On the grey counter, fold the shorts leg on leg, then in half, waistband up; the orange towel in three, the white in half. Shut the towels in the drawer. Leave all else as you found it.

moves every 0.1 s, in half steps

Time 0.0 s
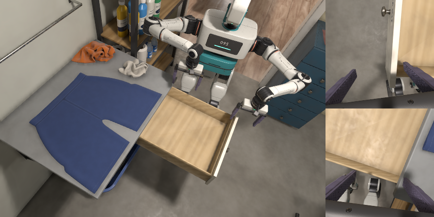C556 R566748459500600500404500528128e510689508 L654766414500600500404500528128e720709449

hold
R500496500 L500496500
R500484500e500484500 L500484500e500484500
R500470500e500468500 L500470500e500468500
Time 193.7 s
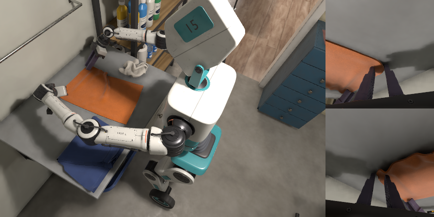C556 R419754483449581471539491408025e527694489 L394754432492580559404509474026e458693346

R501506496 L509506504
R501506498500500500495 L506508502498500499495
R501506496 L508508503
R501508496501500498495 L505508504498502499495
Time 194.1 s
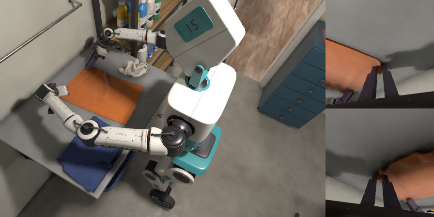C556 R419754482448580470539491408015e528694490 L395754432491580559404509474015e458693344

R502508494 L508508503
R502508497498500499497 L506508502500500500497
R504508495 L506510502
R502510497501500498495 L504510501
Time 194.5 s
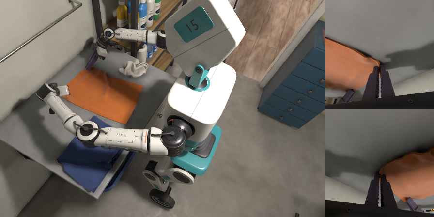C556 R419754480448580470539490408005e528695491 L396754433492580560404509474006e458693343

R502510497 L506510502
R502510497 L506510502
R502508497
hold
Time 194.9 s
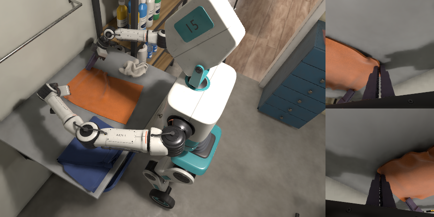C556 R420754480448580471538491408003e529694492 L397754433491580560404509474005e458693342

L503510502
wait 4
L503512502
hold
R500510500
hold
hold
R498508499500500500500 L503510502
R497504500502500501500 L502508501
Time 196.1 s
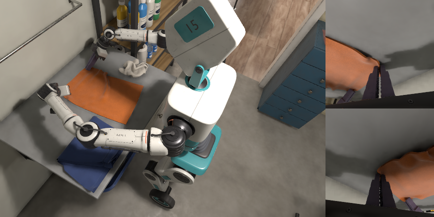C556 R420754479448580471539491408003e529695492 L397754433491580559404509474005e458693343

R492502501503500502500 L500504500
R489498502504500505500 L500500500
R486494502507500508500 L498498496
R483490503507500508500 L496494495
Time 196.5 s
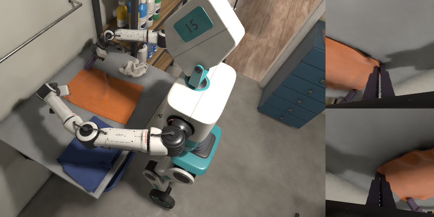C556 R417753480445579474539497408003e529694492 L397753433492580559404509474006e458693343

R482488501507500508500 L495490496
R482490501507500508500 L495490496
R480492503507500508500 L495492496
R480492503507500508500 L493492492
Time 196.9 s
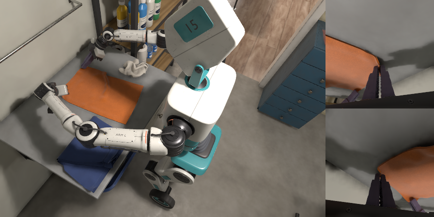C556 R413751480441577477539503408002e528694491 L396751431492580559404509474005e458692342

R479492502506502509500 L493494492
R477494501504500508500 L493494492
R477496501505500506500 L493494492
R479496502505500506500 L493496492
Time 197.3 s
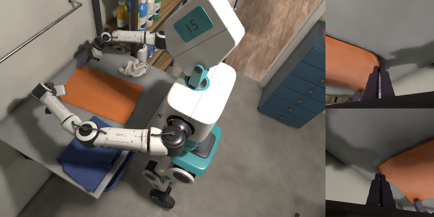C556 R408750480436575480539509408002e526694488 L394750430492580559404509474005e458691342

R483496500505500506500 L495498494
R487498500 L497498498
hold
hold
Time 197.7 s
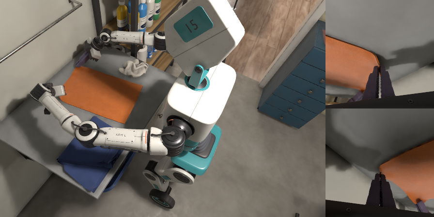C556 R406749480435573481538511408002e525694486 L393750429492580559404509474005e458691342

L500500500
hold
hold
R503496500503498500500 L501496498499502502500
R506492499506494502500 L502490497498506503500
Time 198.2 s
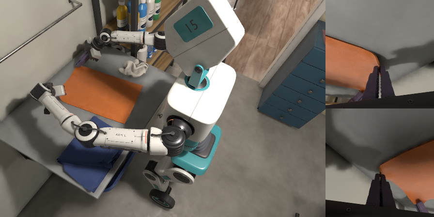C556 R406748480435574482540512409002e525693487 L394749429492581559403508475005e457691342

R508486499509490502500 L505482496497508508500
R512482497509488502500 L508478496496510509500
R516478495512486501500 L510478493494512511500
R519476494513484502500 L516476492494514511500
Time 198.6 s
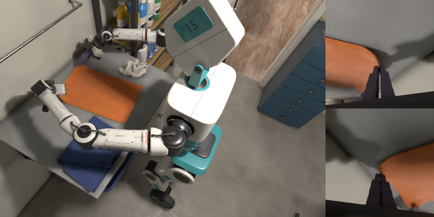C556 R409744479435574482548520414002e528692491 L396744428491582556401500483005e457688339

R520474493512482501500 L518472493496514512500
R522476494512484501500 L519474491495514514500
R523476492513484502500 L522474491493514512500
R526474492513482502500 L523474492494514511500
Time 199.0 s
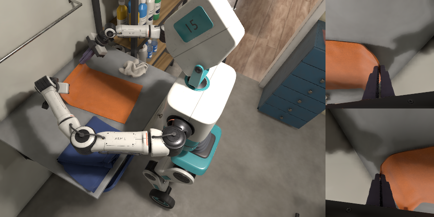C556 R415738478436575481557529424002e532688496 L400738426488583554401490494005e457684333

R530474490512482501500 L526474492494514511500
R531476488512484501500 L529474491496514512500
R531478488513484502500 L532478491496514512500
R533480489513482502500 L530480490493512512500
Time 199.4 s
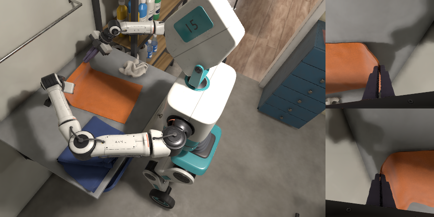C556 R421733475437575480566538435002e537685501 L407733424486584552402480505005e457681327

R533482489513482500500 L530482490493514512500
R533484489513484500500 L533484489494514511500
R534486488513484502500 L533484489494514511500
R537488487513482502500 L534486491494514511500
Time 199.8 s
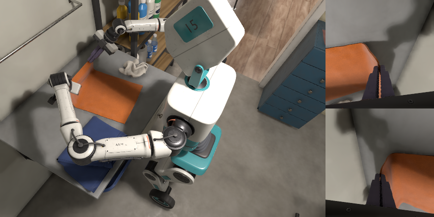C556 R429730473439577480573545448002e542683506 L414729422483585550405472516005e458678321

R536490489512482501500 L534490488495514514500
R536494489512484501500 L534494488495514514500
R534500488512484501500 L533500489494514511500
R533506489512482501500 L532506491494514511500
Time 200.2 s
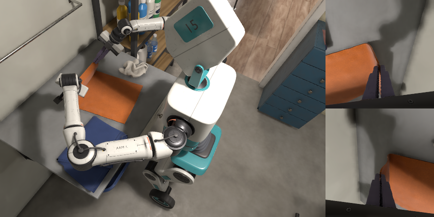C556 R437729471440578480578550462002e547681509 L421728420480585549411463527005e459677316

R533512489513482502500 L530512490494514511500
R533516489514484501500 L533516489494514511500
R533518489513484500500 L530518490493514512500
R531518488512484501500 L529518491493514512500
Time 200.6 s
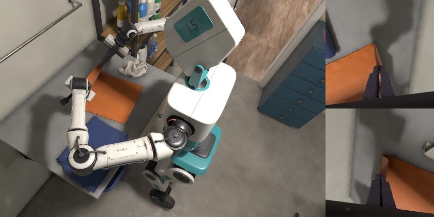C556 R444732468442579480581554477002e552682512 L428732417476585547418456538005e460677313

R530520490513484502500 L529520491494514511500e504498488
R530520490513482502500 L529520491494512511500e504494488
R530522490512482501500 L529520491495512514500e504498488
R530524490512484501500 L527524490495514514500e504504488
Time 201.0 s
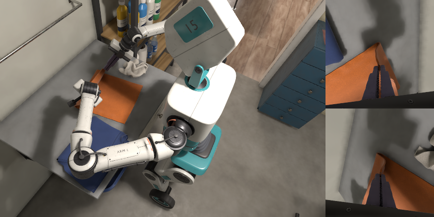C556 R451737466443580480582557493002e556683514 L435737416473584546427451548005e461677310

R529526491513484502500e512500504 L526526492494514511500e503508490
R526526492514484501500 L526526492494514511500
R525526493513484502500 L523526492493514512500
R525528493512482501500 L520526493493514512500
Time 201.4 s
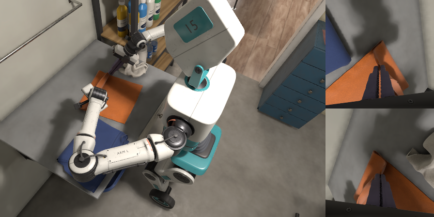C556 R457743465443580482580559509002e559684515 L440742414470584545438447557005e462679309

R523528492512482501500 L522528494495514514500
R522528491513484502500 L520528493496514512500
R519526494513486502500 L518526493494512511500
R516524495510486500500 L516524495496510509500
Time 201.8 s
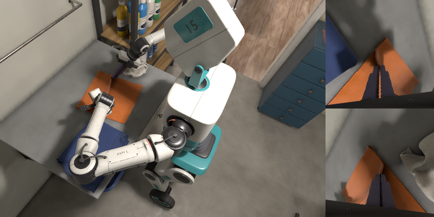C556 R461749463444581483578558524002e561685516 L444748413467583545449444565005e462681308

R512520497507490500500 L512520497497508508500
R508514496507492500500 L507514498498506506500
hold
hold
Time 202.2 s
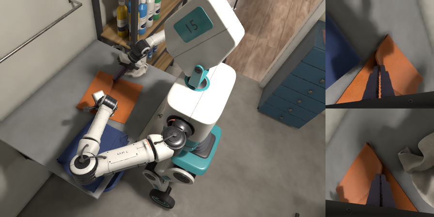C556 R463751463445582483576557530002e561686516 L446751412465582546453443568005e462683308

R500500500
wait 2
R502500501500500497500 L501500498497500498500
R504502501502500494510 L502502497492500497500
R504502501503500490505 L504504495491500496500
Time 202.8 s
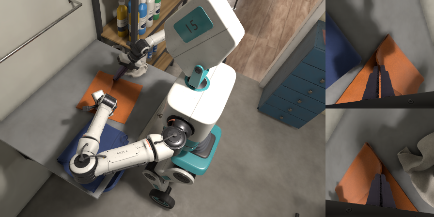C556 R463751463447583484577556530002e561686516 L446751412467584543453445569005e462682309

R506504502504500485508 L506504495489500492504
R507502500505498484500 L508502493486500489500
R509502502506498482500 L509502492486500489509
R510502503506500482500 L509504492486500489500
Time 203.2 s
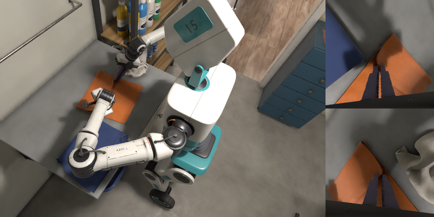C556 R465752463458590486583544533010e556683514 L448752410473590535449456574014e460680313

R512502501506500482508 L507504490484500488503
R509502502505500484500 L506504492486500489500
R508502503505500484500 L506504492487500490503
R508502503504500485500 L506502492489500492500
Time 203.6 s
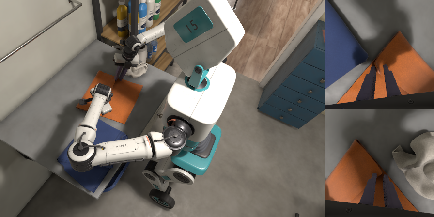C556 R467752464470595490588532534018e550681511 L449753408481595525446469578020e459678317

R509502502504500488505 L505502494490500493503
R510504503504500488500 L505502494490500493500
R510502503504500488500 L505502494489500492500
R508502503504500488500 L506502492490500493500
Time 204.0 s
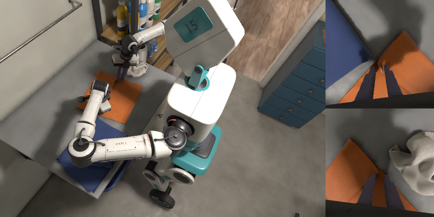C556 R469753464479597493591522535023e547680509 L450753407487598517444478580023e458678321

R508502503503500490500 L508502493492500494500
R506502502503500492500 L505502494492500494500
R506502502503500492503 L505502494494500495503
R504502501503500492500 L503502492495500496500
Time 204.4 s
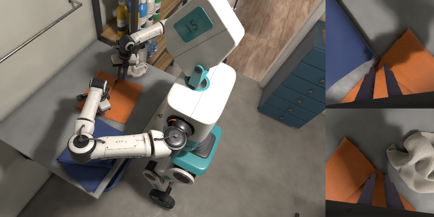C556 R471753465486599495592515535023e544679507 L452753405491599511443485581023e458677323

R504502501502500494500 L505502494495500496500
R506502502502500494500 L505502494495500496500
R505502504502500494500 L505500494494500498500e500488507
R505500504502500494500 L506500492495500496497e500492507
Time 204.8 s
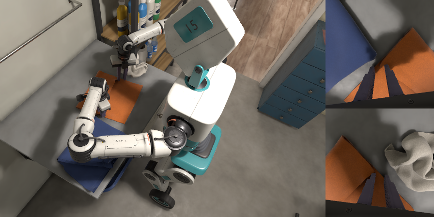C556 R472754465491600497593510536026e542679506 L453754404493599508443490582026e458676324

R506498502502500494500 L506500492494500495500
R507498500502500494500 L506500492494500495500
R508498503502500494500 L505498494495500496500
R508496503502500494500 L505496494495500496500
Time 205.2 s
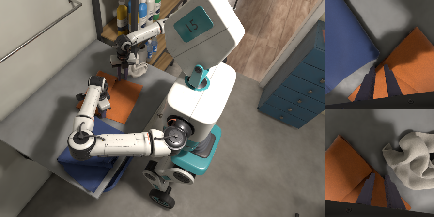C556 R473753466495600498593505536026e541678505 L454753402497600504443495582023e458676325

R507496500502500494500 L505494494495500496500
R506494502502500494500 L505494494495500496500
R506492502501500496503 L504492495495500496505
R506488502 L502486497
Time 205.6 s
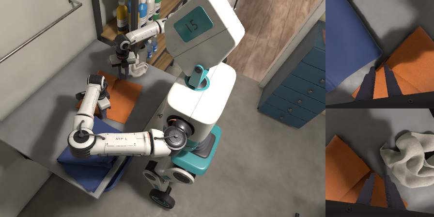C556 R475752466499600499593501536026e540677504 L455752401500600500443500582023e458675326

R503484502500500500505 L502482497500500500508
R503478502 L504478495
R503474502501500498507 L502474497
R503474502 L502474497
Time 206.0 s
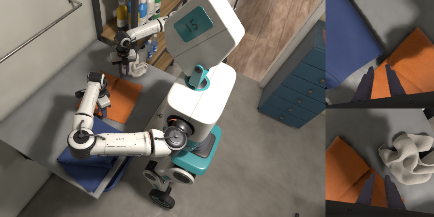C556 R476747467500600500593500536033e541675504 L455747400500600500443500582031e458673325

R504474498500500500504 L502476497500500500506
R508476496499500502500 L508478499502500501500
R512478491499498504504 L516480499503502502504
R521480485498498506500e519486511 L526482502505502504500
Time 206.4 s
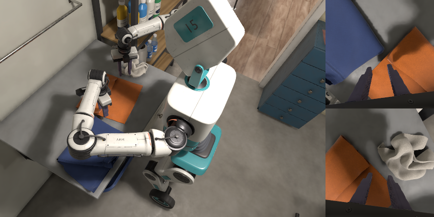C556 R477742466498600499593502536041e543673505 L457742400499600501443498582041e458671324

R528480479497498508504e528482516 L536484502505502504504
R533482475495498506500 L543486502505502504500
R536484475496498505503 L546488502506504502500
R535488479499498504500 L542492497506504502500
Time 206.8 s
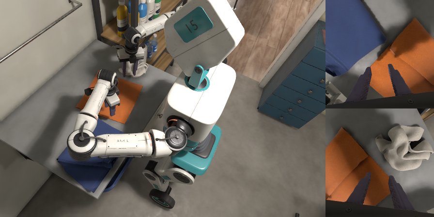C556 R484738461493600497592508538048e549670509 L466739400496600506445493583045e459669322

R536496482498498503500 L538498493503502502500e502492494
R533504485 L534504491502500501500e502492494
R533512489 L533510489500500500503
R532520491 L530518487
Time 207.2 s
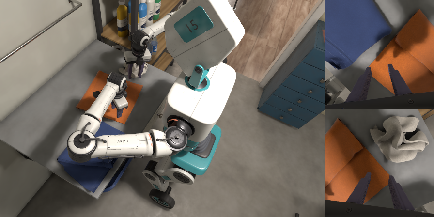C556 R492739457491599496592510538048e553670512 L474739398494600508446490584045e459668321

R530526490 L528522486
R529530491 L526526485
R525530493 L522526487
R519524494 L516522489
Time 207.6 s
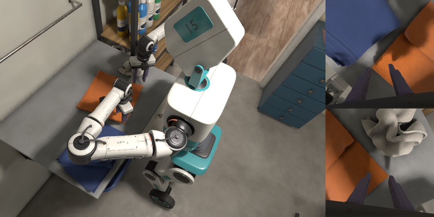C556 R498745456491600496592510538048e556673513 L480745395494600508446490584048e459671320

R514518495 L512516491
R506510499 L506508495
hold
hold
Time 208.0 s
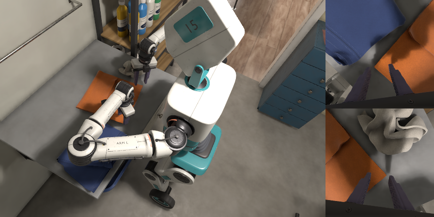C556 R500747455491600496592510538048e556674514 L482747394494600508446491584048e459672319

hold
R500502500 L500504500
R500506500 L500506500
R500510500 L500508500
R500510500 L497510500
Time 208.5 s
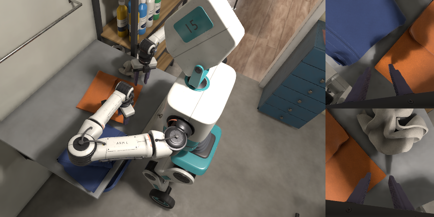C556 R500748455491600496592510538048e556675514 L482748394494600508446491584048e459673319

R500510500 L497512500501500498500
R500512500502498501500 L500512500
R501512498 L500512500
R501510498 L500510500
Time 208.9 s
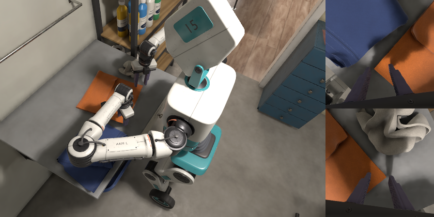C556 R500751455491600496591510539048e556676514 L481751394495600508446491584048e459674319

R500510500 L499510502
R499512502 L500512500
R500512500 L500512500
R502512501 L500512500
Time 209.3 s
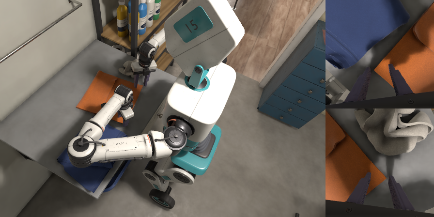C556 R500753455491600496591510539048e556677514 L481753394495600508446491584048e459676319

R502510501 L499510502
R500510500 L499510502
R500508500 L500508500
R500504500 L500504500
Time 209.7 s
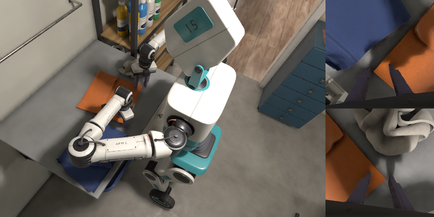C556 R500755455491600496591510539048e556678514 L481755394495600508446491584048e459677320

R500500500 L500500500
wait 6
R500502500 L500502500
L500504500
R500504500 L500506500
R498504499500500500494 L500506500500498500494
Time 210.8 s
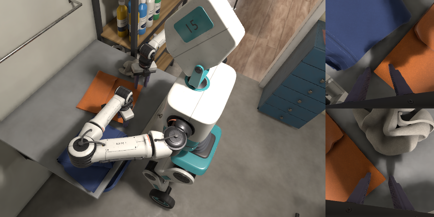C556 R500755455491600496591510539048e556678514 L481755394495600508446491584048e459677319

hold
L500504500
hold
hold
